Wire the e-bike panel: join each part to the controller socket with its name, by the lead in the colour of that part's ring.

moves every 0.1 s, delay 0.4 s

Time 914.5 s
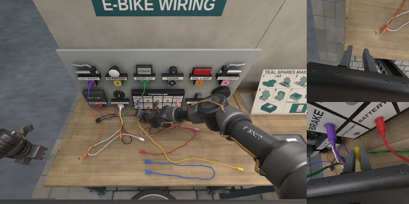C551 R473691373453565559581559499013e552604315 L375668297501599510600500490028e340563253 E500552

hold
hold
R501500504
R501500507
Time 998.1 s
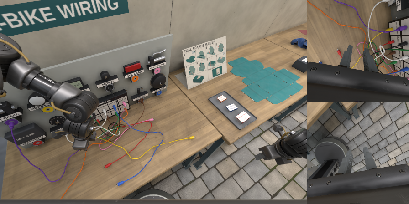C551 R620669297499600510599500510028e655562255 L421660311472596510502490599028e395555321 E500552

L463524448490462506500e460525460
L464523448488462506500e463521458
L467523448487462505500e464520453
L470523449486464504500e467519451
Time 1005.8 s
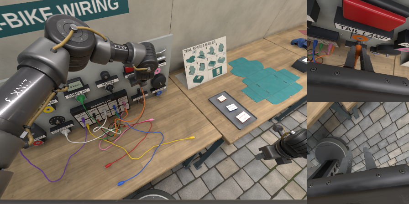C551 R620668297499600510599500510028e655562254 L476639390478580555588492548014e447549327 E500552

L495500507
L495500508
L495500509
L493500511
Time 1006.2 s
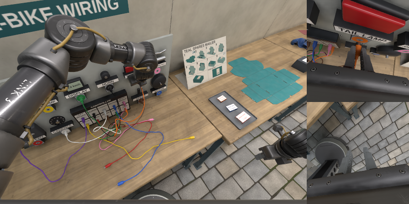C551 R620668297499600510599500510028e655562254 L475639391478580555588492548014e447549327 E500552

L492500514
L492500514
L494501510e496504500
L497501504e495506501
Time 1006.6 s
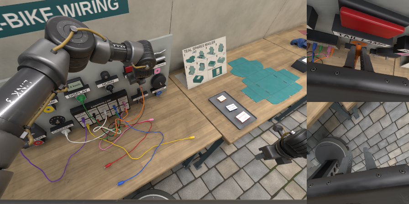C551 R620668297499599510599500510028e655562255 L474639394478581554588492547014e446550328 E500552

L500501499e495504500
L501501498
hold
hold
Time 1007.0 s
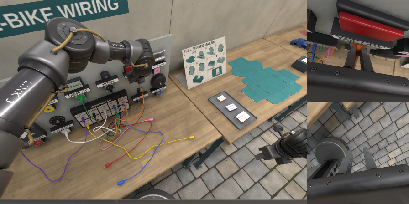C551 R620668297499599510599500510028e655562255 L473639395478582554588492547014e445551329 E500552

L500501500500500500514
hold
L500501501
L500500499
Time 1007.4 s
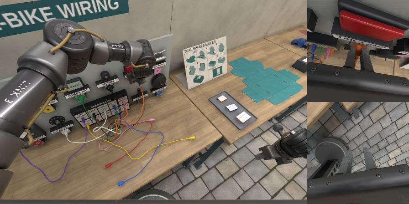C551 R620668297499600510599500510028e655562254 L474639394478580555588491547014e445552328 E500552

L503497492
L508494482
L516490469
L522488456
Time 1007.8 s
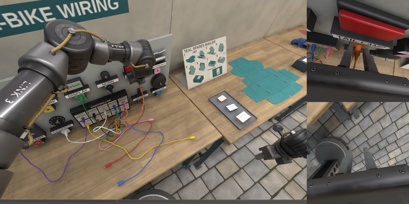C551 R620668297499600510599500510028e655562254 L474639394478580555588491548028e445552328 E500552

L525490446e518480495
L522497441498498499500e525477493
L508511438492487496500e523482493
L493524438486475492500e509494497
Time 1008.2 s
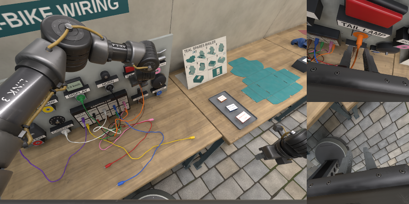C551 R620668297499600510599500510028e655562254 L477637387478580555588491547028e445550327 E500552

L480534441483468488500e486510504
L474540444483466486500e470520508
L470542448487465487500e469522507
L469543450491465490500e469526506
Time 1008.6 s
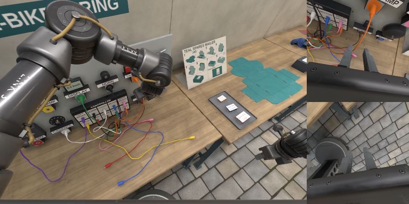C551 R620668297499600510599500510028e655562255 L484637362476584548582491557028e453542326 E500552

L468542450495464495500
L467541452497464501500
L465542453497465507500
L463541455497465512500e503543496
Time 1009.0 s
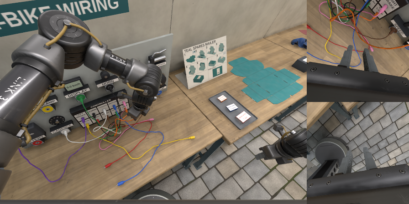C551 R620667297499600510599500510028e656562254 L475652340477595519546493589028e446547327 E500552

L462541456496465516500e513539494
L463540457494467518500e513541492
L468537461493470517500e504543490
L474533468493475513500e498541490
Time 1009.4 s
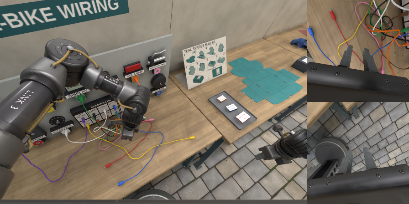C551 R620669297499600510599500510028e655562255 L461670321469595502498498600028e437563328 E500552

L482525480495483508500
L489518489497491504500
L496509496
L499503498500499500500
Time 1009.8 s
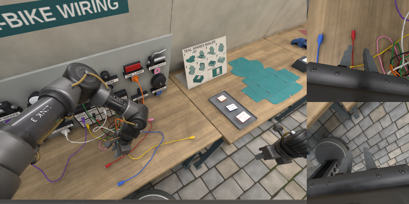C551 R620668297499600510599500510028e655562254 L448684306453586479459500591028e440580325 E500552

hold
hold
hold
L494510496500501500500
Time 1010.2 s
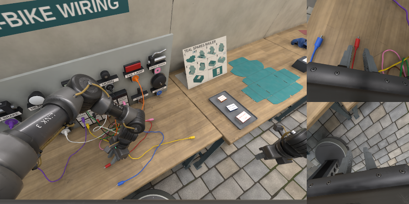C551 R620668297499600510599500510028e655562254 L443692300451581467445500584028e440589322 E500552

L489519492500502500500
L486523490
L488519492
L492514494
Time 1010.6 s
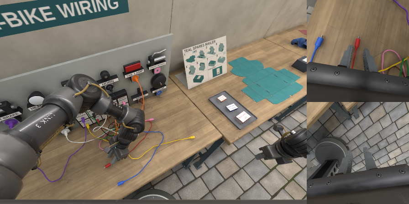C551 R620668297499600510599500510028e655562254 L443692300451581467445500583028e439588322 E500552

L495508497
L498504498
hold
hold
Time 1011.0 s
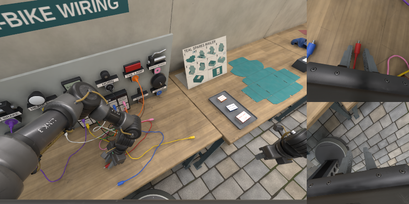C551 R620668297499600510599500510028e655562254 L438700296450581468446500584028e437595320 E500552

L499500500500500500472
hold
hold
hold
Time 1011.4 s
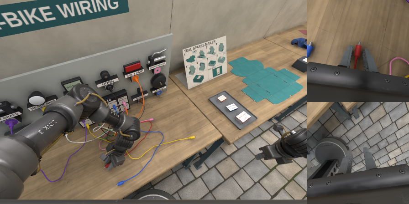C551 R620668297499600510599500510028e655562254 L437701296450581468446500584028e436596319 E500552

hold
hold
hold
hold
L496496498
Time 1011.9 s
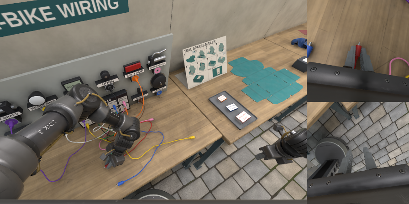C551 R620668297499600510599500510028e655562254 L437701296450581468446500584013e436596319 E500552

L489492495501500499500
L478487490502501496500
L469484485503502492500
L463484483504504487500e429481498
L461485482505507484500e415485487
L463488483505510482500e409491473
L466490483505511481500e405494459
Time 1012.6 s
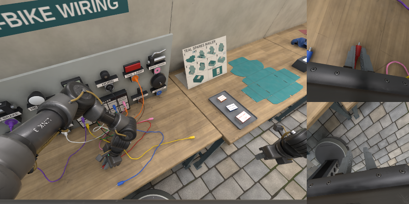C551 R620668297499600510599500510028e655562254 L432699294452582469447500585013e430594320 E500552

L469491484504512481500e407494446
L470492484504512482500e410493433
L469492484503512483500e420488426
L468492484502512484500
